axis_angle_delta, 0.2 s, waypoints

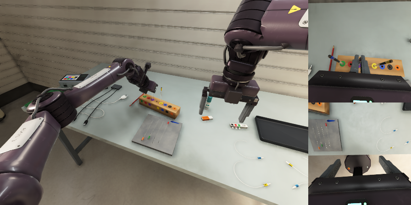R 505 -79 1055, 0 0 -100, 0 -100 0, 110. L 774 237 913, 64 -18 -75, -28 -96 0, 5. Camera 138 27 1353, 75 24 -62, 30 -95 0

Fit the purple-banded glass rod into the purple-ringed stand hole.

right position: 0.0 0.0 0.0
left position: 0.0 -0.1 -0.2; rotation: 0.40 0.92 0.00 0.7; gripper: 2.0
